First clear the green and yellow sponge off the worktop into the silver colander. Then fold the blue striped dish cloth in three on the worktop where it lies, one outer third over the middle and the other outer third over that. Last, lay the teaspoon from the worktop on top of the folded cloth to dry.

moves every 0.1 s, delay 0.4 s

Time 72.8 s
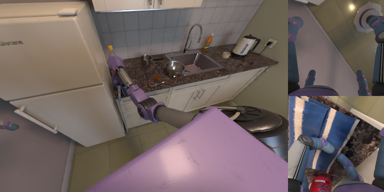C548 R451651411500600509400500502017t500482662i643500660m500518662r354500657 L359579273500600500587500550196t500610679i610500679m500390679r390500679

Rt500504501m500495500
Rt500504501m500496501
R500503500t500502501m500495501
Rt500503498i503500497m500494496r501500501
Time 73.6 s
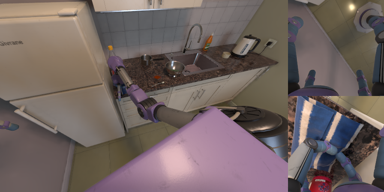C548 R451650411500600509400500502000t500491664i642500661m500509664r354500657 L359579273500600500587500550196t500610679i610500679m500390679r390500679

Ri493500505r508500506
Ri492500505r508500505
Ri492500505r508500505
Ri493500504r508500505
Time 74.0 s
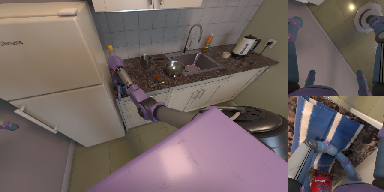C548 R451650411500600509400500502000t500492663i637500665m500509663r361500663 L359579273500600500587500550196t500610679i610500679m500390679r390500679

R501496500i494500503r508500505
R504488501i495500503r508500504
R510481503500497500500i495500502
R516477506500493500500i496500502r504500502
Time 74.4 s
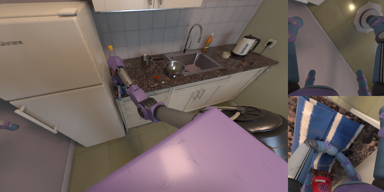C548 R451650411500600509400500502000t500492663i627500672m500509663r371500670 L359579273500600500587500550196t500610679i610500679m500390679r390500679

R521479509500489500500r504500502
R526482511500486500500i497500501
R529489511500484500500
R528496511499483500500
